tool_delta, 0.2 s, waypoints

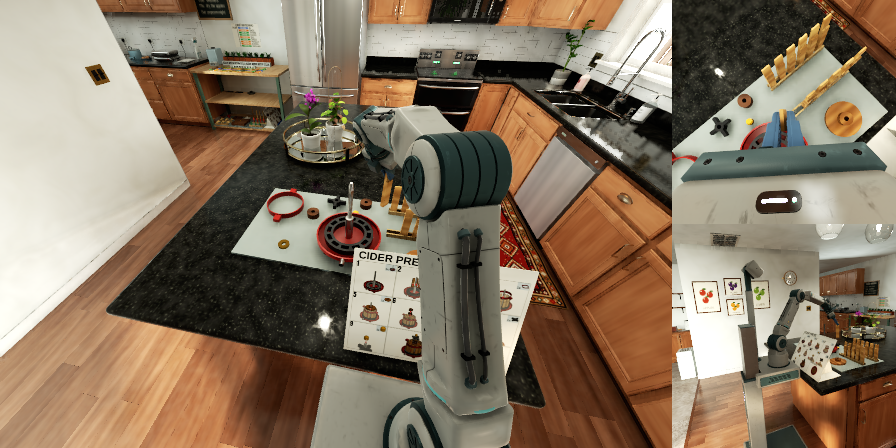R 171 417 663, 39 85 35, 66 0 -75, 8. Base. Head 11 44. Camera 713, 0 69 72, 100 0 0

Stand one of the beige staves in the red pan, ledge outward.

R498493483518500471492 B501500500 E498499
